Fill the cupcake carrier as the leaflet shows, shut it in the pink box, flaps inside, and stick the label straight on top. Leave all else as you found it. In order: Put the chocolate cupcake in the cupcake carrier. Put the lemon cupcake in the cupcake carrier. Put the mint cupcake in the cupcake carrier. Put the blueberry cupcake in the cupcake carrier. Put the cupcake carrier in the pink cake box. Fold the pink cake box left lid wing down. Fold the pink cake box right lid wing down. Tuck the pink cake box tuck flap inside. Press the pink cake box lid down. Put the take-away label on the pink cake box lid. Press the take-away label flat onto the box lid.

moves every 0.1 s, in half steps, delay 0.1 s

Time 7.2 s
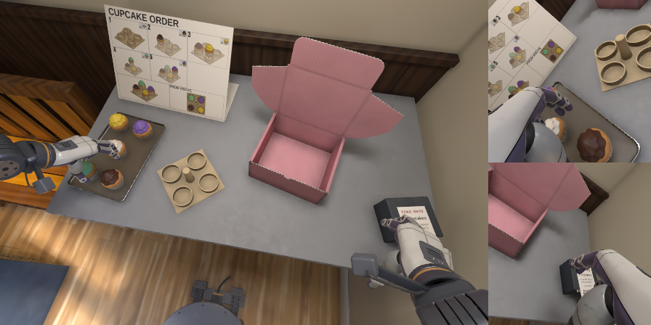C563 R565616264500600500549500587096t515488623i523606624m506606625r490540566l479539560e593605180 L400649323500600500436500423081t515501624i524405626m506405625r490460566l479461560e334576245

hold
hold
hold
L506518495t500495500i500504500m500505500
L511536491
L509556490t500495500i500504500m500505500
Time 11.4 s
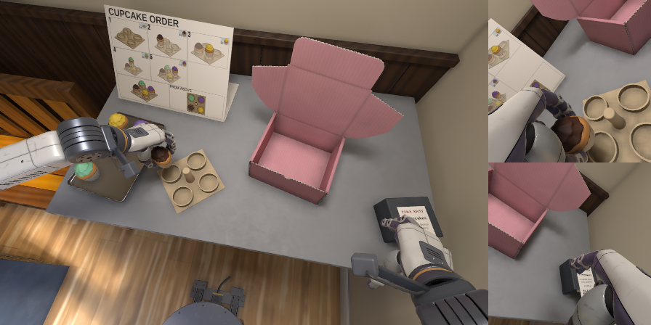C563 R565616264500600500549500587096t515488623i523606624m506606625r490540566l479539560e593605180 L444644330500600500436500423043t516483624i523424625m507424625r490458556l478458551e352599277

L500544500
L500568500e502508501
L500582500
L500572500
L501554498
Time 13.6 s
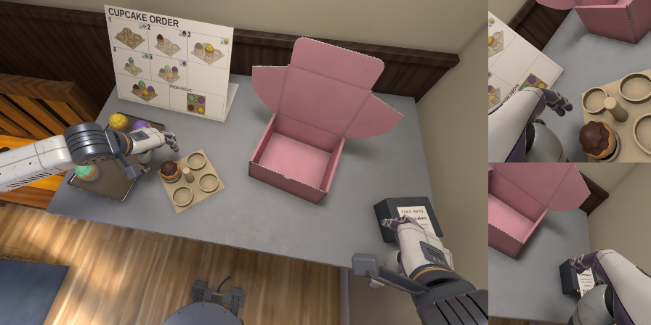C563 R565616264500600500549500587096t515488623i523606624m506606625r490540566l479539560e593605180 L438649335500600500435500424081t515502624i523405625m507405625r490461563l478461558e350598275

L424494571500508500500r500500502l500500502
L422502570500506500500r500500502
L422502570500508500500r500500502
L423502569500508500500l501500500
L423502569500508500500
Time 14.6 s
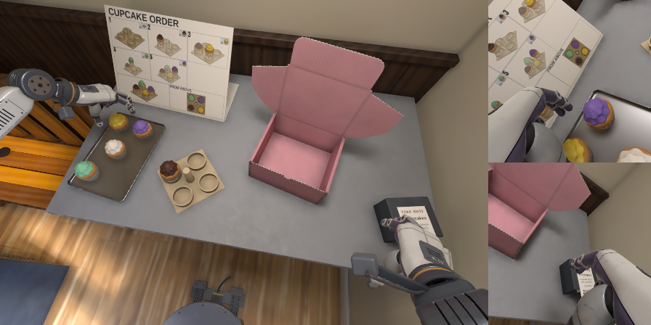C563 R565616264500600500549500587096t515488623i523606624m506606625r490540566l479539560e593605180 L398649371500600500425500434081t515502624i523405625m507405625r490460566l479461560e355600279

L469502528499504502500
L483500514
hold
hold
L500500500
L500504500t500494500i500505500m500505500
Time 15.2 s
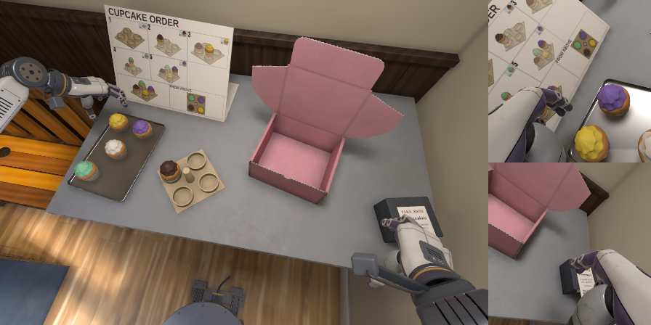C563 R565616264500600500549500587096t515488623i523606624m506606625r490540566l479539560e593605180 L394649374500600500424500435081t515502624i523405625m507405625r490460566l479461560e358601282

L498520499
L499538498t500494500i500505500m500505500
L499556498t500494500i500505500m500505500
L501566498t500495500i500505500m500505500
L500560500t500495500i500505500m500505500
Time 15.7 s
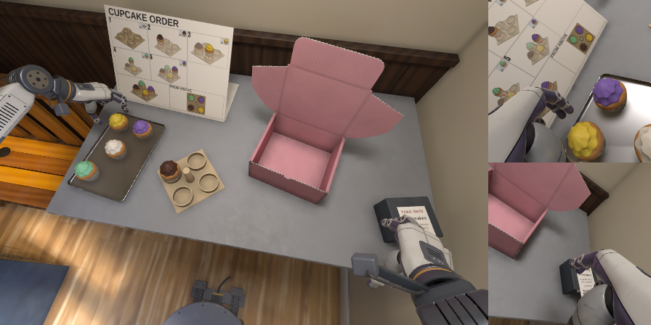C563 R565616264500600500549500587096t515488623i523606624m506606625r490540566l479539560e593605180 L393658374500600500424499435065t515493624i523413625m507412625r490460566l479461560e358604281

L500544500t500495500i500505500m500505500
L500522500t500495500i500505500m500505500
Lt500496500i500505500m500505500
L500500500t500501500i500505500m500505500
Lt500497500i500501500m500501500
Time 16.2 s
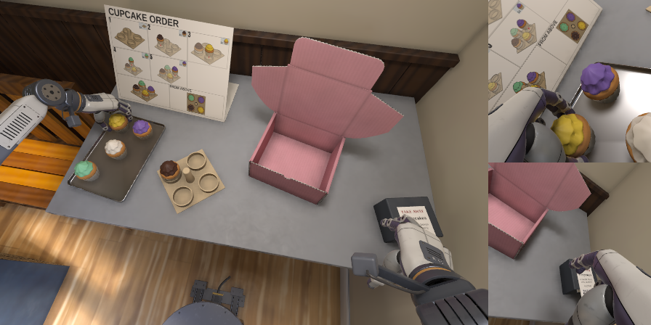C563 R565616264500600500549500587096t515488623i523606624m506606625r490540566l479539560e593605180 L394666374500600500424500435054t515489624i523419625m506419625r490460566l479461560e359606282

Lt500491500i500501500m500501500r500499498l500499498
Lt501485499i500503500m500503499r500500497l501500497
Lt501488499r500500497l501500497
Lt501489499i500507499m500507499r500500497l501500497
Li499508499m500508499r500500497
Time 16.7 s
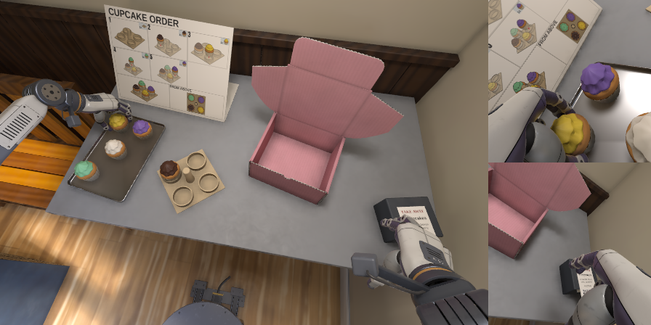C563 R565616264500600500549500587096t515488623i523606624m506606625r490540566l479539560e593605180 L394666374500600500424500435051t515485624i524419626m507419625r490460563l479461557e359606282

Lt500489499r500500497l500500498
Lr500500497l500500498
hold
L500498500r500499498l500499498
L500482500
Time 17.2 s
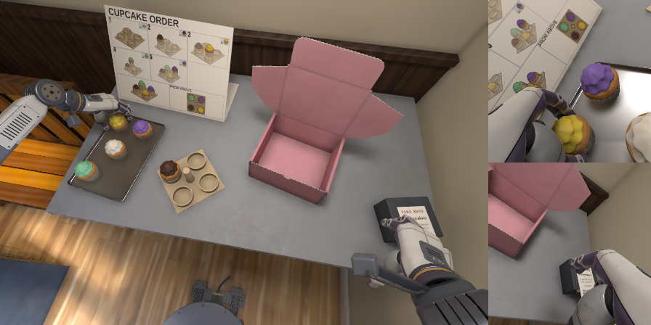C563 R565616264500600500549500587096t515488623i523606624m506606625r490540566l479539560e593605180 L394666374500600500424499435048t515485624i523422625m507422625r490460559l479460553e359606282

L500460500
L500432500t501488499i500506500m499506499r500499499l500499499
L504412495
L518410481
L536420463500502500500t501489498i500506499m500506499r499499499l500499499
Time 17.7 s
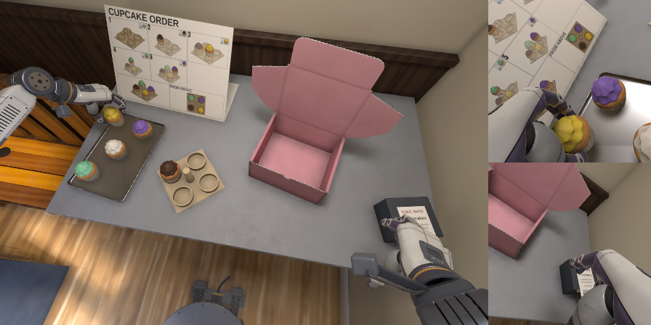C563 R565616264500600500549500587096t515488623i523606624m506606625r490540566l479539560e593605180 L394651373500600500424500435045t515483625i523423626m506423625r490459557l478459552e356601280

L555450443
L565480430500502500500
L574500422500504500500
L574502422
L574504422499504498500
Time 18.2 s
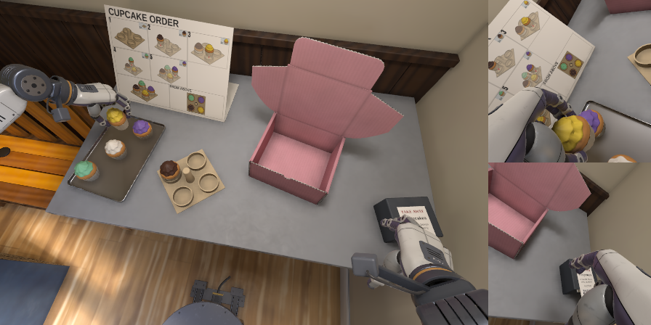C563 R565616264500600500549500587096t515488623i523606624m506606625r490540566l479539560e593605180 L410642357499600501422500437044t515482624i524424625m506423625r490458556l478458551e348596273

L574502422499504498500
L574502422
L574502422500504500500
L573502424
L576502423498504499500e507502511
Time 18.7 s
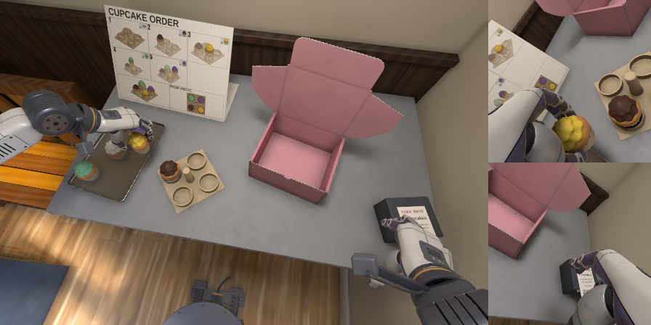C563 R565616264500600500549500587096t515488623i523606624m506606625r490540566l479539560e593605180 L429643337500600501421500439043t515482624i524424625m506424625r490458556l478458551e347595271

L575502425e510506514
L576502423500504500500e517512520
L568504427
L562502433498504499500
L548500452
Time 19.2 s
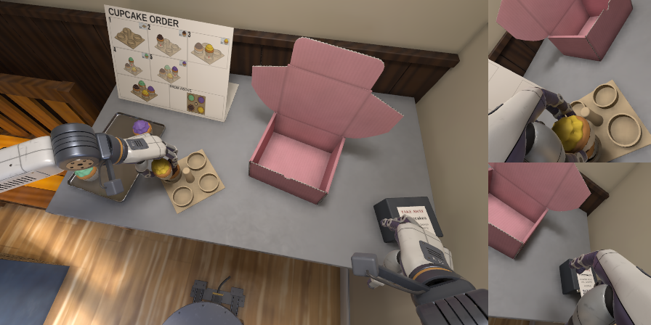C563 R565616264500600500549500587096t515488623i523606624m506606625r490540566l479539560e593605180 L448644317499600501419500441043t515482624i524424625m506424625r490458556l478458551e351598276

L533500468
L515500484
L504500493
hold
hold
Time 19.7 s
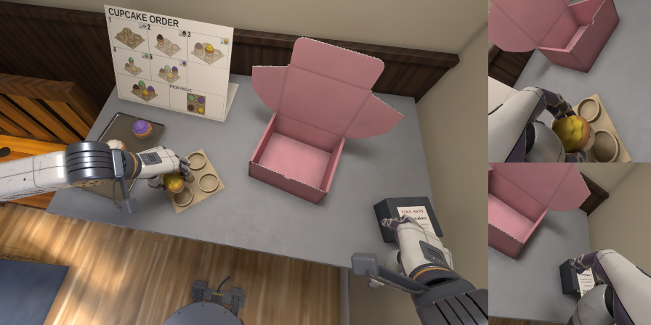C563 R565616264500600500549500587096t515488623i523606624m506606625r490540566l479539560e593605180 L454644311500600500419500442043t515482624i524424625m506424625r490458556l478458551e354600278

L502522501
L502546501t499491499r500499499
L502570501
L502580501
L500574500
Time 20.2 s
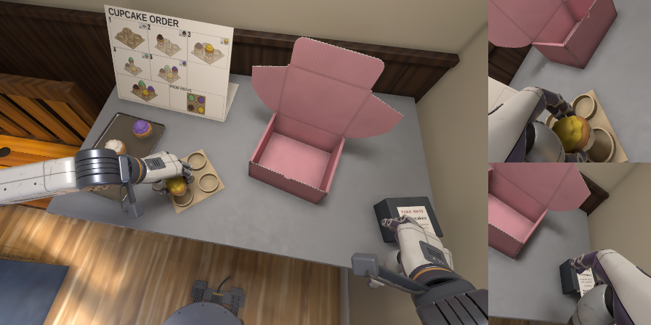C563 R565616264500600500549500587096t515488623i523606624m506606625r490540566l479539560e593605180 L455654311500600499418499442043t514482624i524424625m506424625r490457556l478458551e354604278

L500554500
L500536500t501490499
L500526500
L498514499
hold
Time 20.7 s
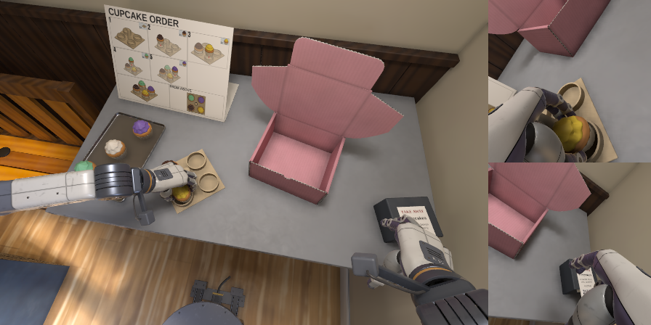C563 R565616264500600500549500587096t515488623i523606624m506606625r490540566l479539560e593605180 L455666311500600499419500442043t514482624i524424625m506424625r490457555l478458551e355607278

hold
L500500500t501495500i499503500m500502500
L500498500t500501500i500501500m500501500
Lt500502500i500498500m500498500
L500496500t500504500i500496500m500496500
L500480500t500510500i500489500m500489500r500501502l500501501
L499458502t500519499i500482500m500482500r500502506l501503503
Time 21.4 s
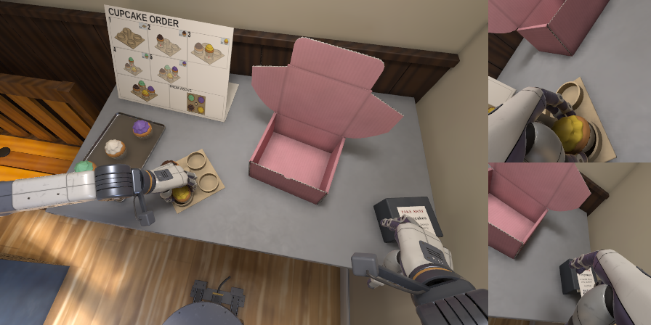C563 R565616264500600500549500587096t515488623i523606624m506606625r490540566l479539560e593605180 L455665311500600499419500442050t514486625i524421625m506420625r490457556l478458551e355606278

L491430503502502501500t500515500i500486500m500486500r500501504l500501504
L475416505502506501500t501508500r500501503l500501503
L442434512500516500500i500499500r500501505l501501505
L410466521498524499500
L391488528498528499500r500500504l501500504
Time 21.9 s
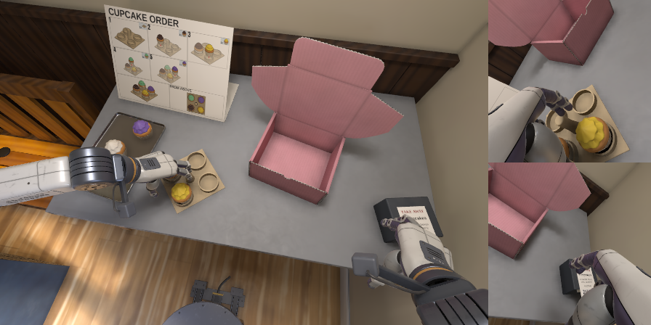C563 R565616264500600500549500587096t515488623i523606624m506606625r490540566l479539560e593605180 L446649313500600500414500449082t515502625i524405626m506404625r490460563l479461557e346595270

L387498528500530500500
L385502528500530500500l500500501
L387502527500530500500
L390502525500530500500e481478465
L387502527500532500500
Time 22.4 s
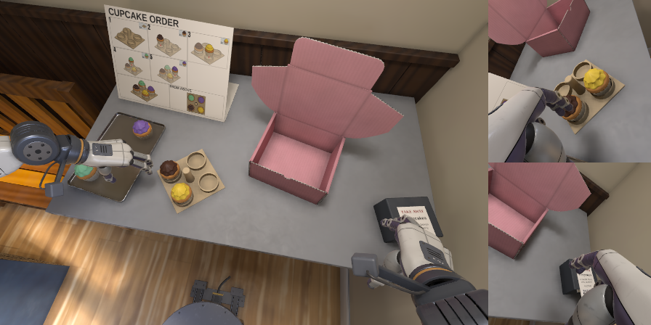C563 R565616264500600500549500587096t515488623i523606624m506606625r490540566l479539560e593605180 L417649320500600500404500473082t515502625i524405626m506404625r490460566l479461560e338584257

L387502527500532500500
L387502527499530502500
L392502526499530502500
L403502525500528500500
L426502517500520500500
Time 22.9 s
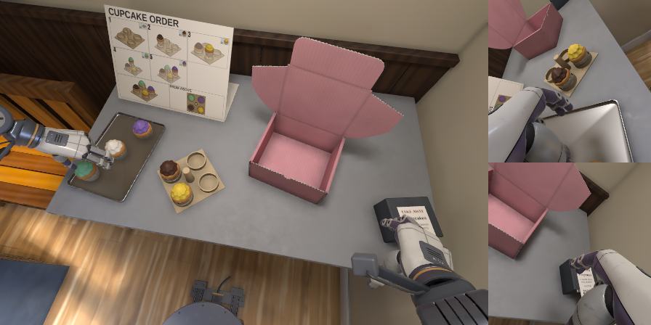C563 R565616264500600500549500587096t515488623i523606624m506606625r490540566l479539560e593605180 L388649326500600500400500499082t515502625i524405626m506404625r490460566l479461560e337584256

L450502512499514502500
L473502506
hold
L500500500
hold
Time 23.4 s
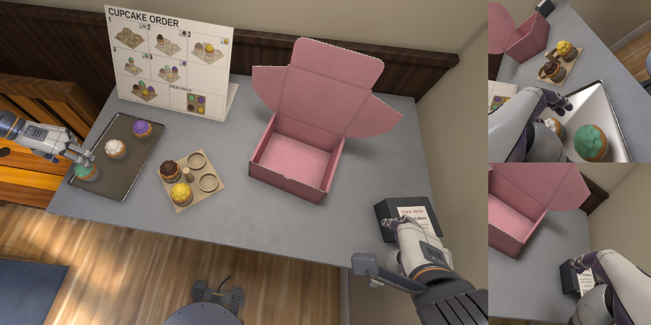C563 R565616264500600500549500587096t515488623i523606624m506606625r490540566l479539560e593605180 L379649329500600500400500508082t515502625i524405626m506404625r490460566l479461560e338585257

L500502500t500496500i500504500m500505500
L499518502
L499538502t500496500i500504500m500505500
L501558502t499496500i500504500m500505500
L500568500i500504500m500505500
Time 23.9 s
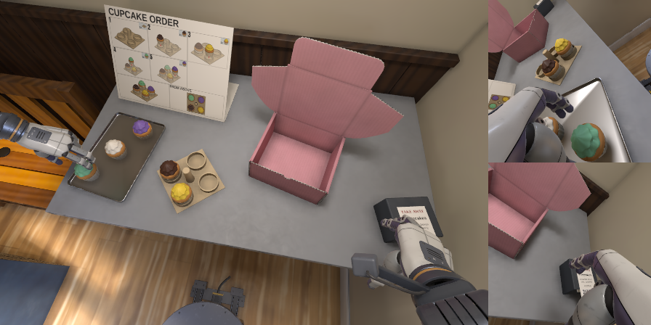C563 R565616264500600500549500587096t515488623i523606624m506606625r490540566l479539560e593605180 L379654329500600500400500508073t516498625i524409626m506410625r490460566l479461560e339586259

L500560500t500496500i500504500m500505500
L500544500t500497500i500504500m500505500
L500522500t500497500i500505500m500505500
Lt500497500i500504500m500505500
Lt500496500i500505500m500505500
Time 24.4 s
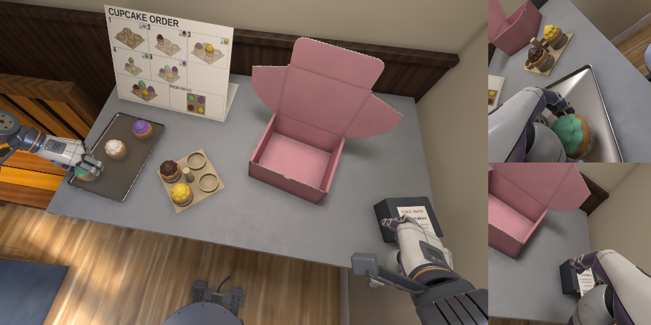C563 R565616264500600500549500587096t515488623i523606624m506606625r490540566l479539560e593605180 L379666329500600500400500508060t515493625i524416626m506418625r490460566l479461560e340588261

Li500505500m500505500
Lt500501500i500505500m500501500
Li500505500
Li500505500
Lt500495500i500501500m500503500
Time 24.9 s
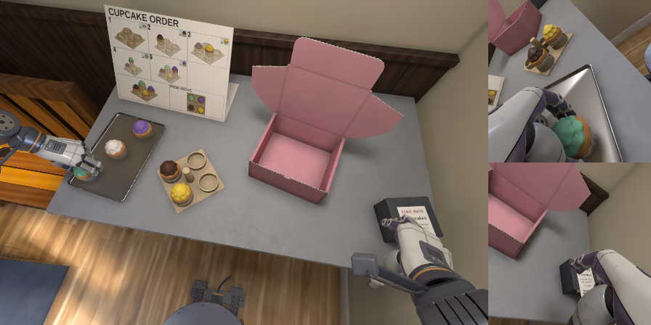C563 R565616264500600500549500587096t515488623i523606624m506606625r490540566l479539560e593605180 L379666329500600500400500508056t515493625i524423626m506421626r490460566l479461560e340588261

Lt501489500i500502500m500505499r500500498l500500498
Lt501486499i499503499m500506498r500500497l501500497
Li499505499r500500497
Lt500488499i499507499m500507499r500500497l501499497
L500496500r500500497
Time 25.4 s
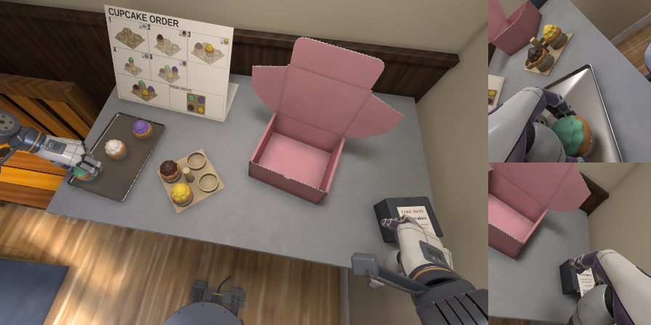C563 R565616264500600500549500587096t515488623i523606624m506606625r490540566l479539560e593605180 L379666329500600500400500508050t515488624i524423625m506423625r490460563l479461557e340588261

L500480500m500507499r500500497l500500498
L500456500r500500497l500500498
L502426501
L508406500r500499497l500499498
L536410505t501488499i500507499m500507499l500499498
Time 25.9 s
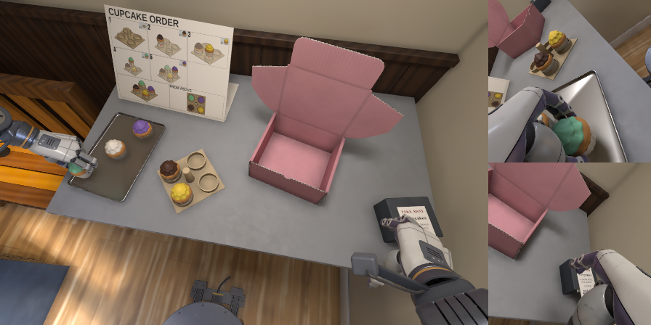C563 R565616264500600500549500587096t515488623i523606624m506606625r490540566l479539560e593605180 L379655329500600501400500508047t515487624i523425625m506425625r490460559l479460553e338585258

L566428510
L594460514
L608486516r500499499l500499499
L614502516
L614502516
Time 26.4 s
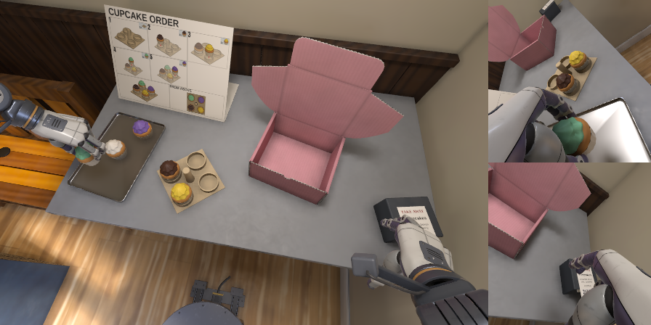C563 R565616264500600500549500587096t515488623i523606624m506606625r490540566l479539560e593605180 L400642332499600500400499508044t515486624i524427625m506427625r490459556l478459551e343590266

L614502516r499498500
L612502515e548530556
L613504513
L614502516
L614502516
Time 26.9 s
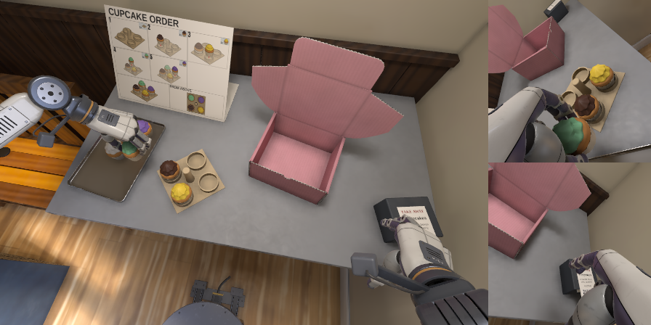C563 R565616264500600500549500587096t515488623i523606624m506606625r490540566l479539560e593605180 L429643336499600500400499508043t515486624i524427625m506427625r490457556l478458551e356599280

L614500516
L609502514
L598502513
L575502508e555506531
L551500505e538502520
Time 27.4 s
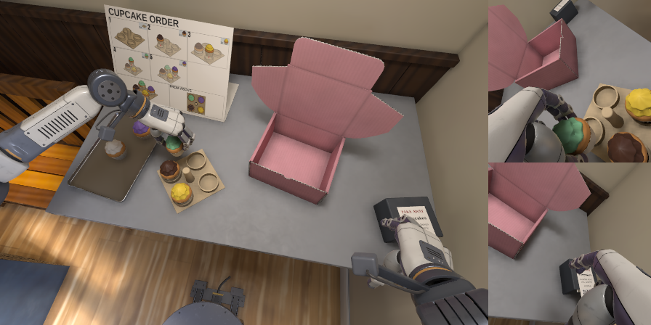C563 R565616264500600500549500587096t515488623i523606624m506606625r490540566l479539560e593605180 L457644340500600500400500508043t515486624i524427625m506427625r490457556l478458551e374604293

L524500503e520500510
Le507498504
hold
hold
L500522500
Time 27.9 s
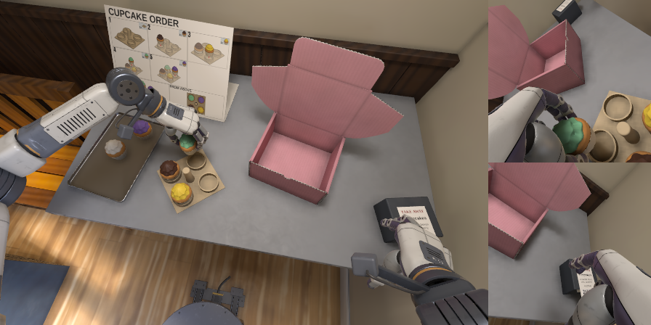C563 R565616264500600500549500587096t515488623i523606624m506606625r490540566l479539560e593605180 L462644341500600500400500508043t515486624i524427625m506427625r490457556l478458551e376604294

L501546498
L501572498
L502582501
L500572500
L500554500
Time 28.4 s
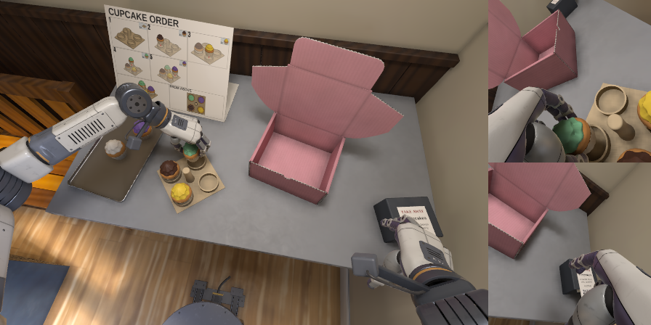C563 R565616264500600500549500587096t515488623i523606624m506606625r490540566l479539560e593605180 L462659341500600500400500508043t515486624i524427625m506427625r490457556l478458551e377610293

L500536500
L500526500
L500514500
hold
Lt500488498i500507499m500507498
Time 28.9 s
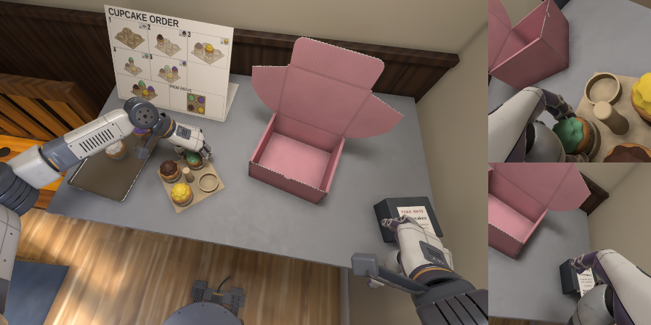C563 R565616264500600500549500587096t515488623i523606624m506606625r490540566l479539560e593605180 L462666341500600500400500508042t515485624i524428625m506427625r490457556l478458551e378613292

hold
Lt500491499i499505500m500505499
L500498500t500497500i499501500m500501500
Lt500501500i500498500m500498500
Lt500503500i500496500m500496500
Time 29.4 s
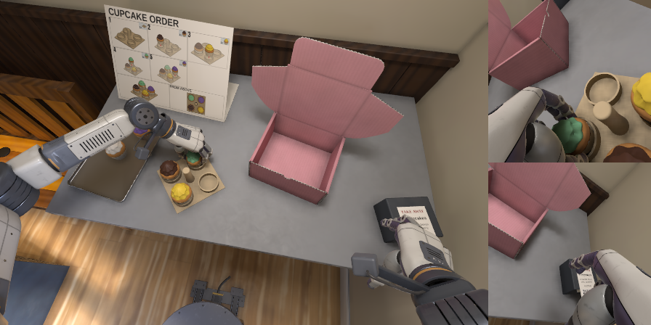C563 R565616264500600500549500587096t515488623i523606624m506606625r490540566l479539560e593605180 L462666341500600500400500508043t515486624i524428626m507427625r490457556l478458551e378612292

L500494500t500505500i500495500m500495500
L500478500t500516500i500482500m500482500r500502503l500502504
L498458501t500516500i500480500m500481500r500501503l500501503
L490432505t500510500r500502506l501502505e491470503
L478416512t500502500r500501504l501500503e488462505
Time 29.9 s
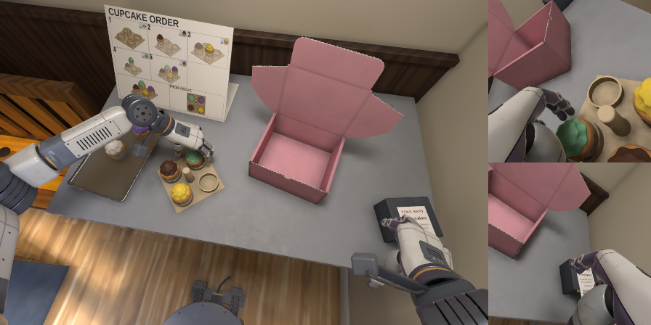C563 R565616264500600500549500587096t515488623i523606624m506606625r490540566l479539560e593605180 L462660341500600500400500508080t515502624i524407626m507408625r490458559l478460554e377609293

L447434530500498500500r500500503l500500503e480468498
L419466547498496499500r500500502l500500502
L401490558498494499500t500499500r500500502
L398500559500494500500r500500502l501500501
L397502559500494500500r500500502l501500501
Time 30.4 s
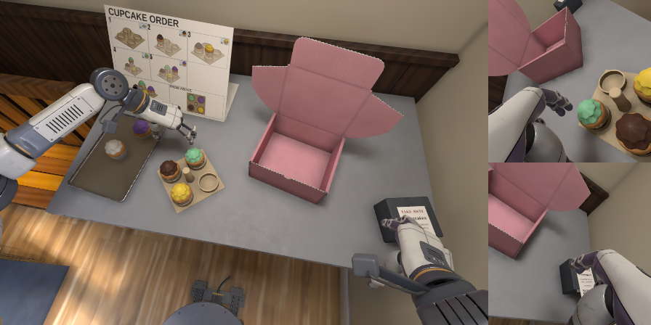C563 R565616264500600500549500587096t515488623i523606624m506606625r490540566l479539560e593605180 L444649351500600500400500505082t515502625i524405626m507405625r490459564l478460558e371604291

L400502555500494500500r500501501
L404502555r500501501l500501501
L412502551499496502500e512488508
L432502540
L456502527501498502500
